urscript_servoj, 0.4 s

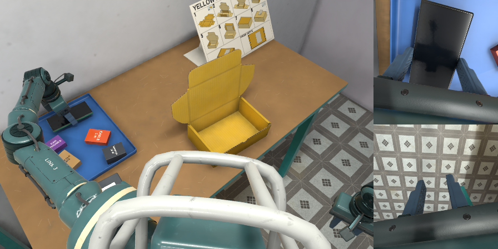R joints 104 48 -107 111 96 -80 60, 430 -193 95, 2 0 -100, -2 100 0, 35. L joints 87 88 -103 42 112 -74 112, 305 761 36, 19 -4 -98, -31 -95 -2, 73. Torso joints 364. Base. Camera -32 -23 879, 51 37 -78, 58 -82 -1
servoj([1.8178, 0.8334, -1.8618, 1.9396, 1.6748, -1.4014, 1.0503]) # right
rq_move(173) # right
servoj([1.5255, 1.5405, -1.8036, 0.7367, 1.9502, -1.2859, 1.9611]) # left
rq_move(85) # left
set_torso([0.364])
set_base([0.000, 0.000, 0.0000])

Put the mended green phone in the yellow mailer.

servoj([1.8182, 0.8344, -1.8626, 1.9401, 1.6750, -1.4004, 1.0495]) # right
servoj([1.7874, 1.7038, -1.7084, 1.1419, 1.6877, -1.5409, 1.9555]) # left
rq_move(105) # left
set_base([0.000, 0.000, 0.0001])
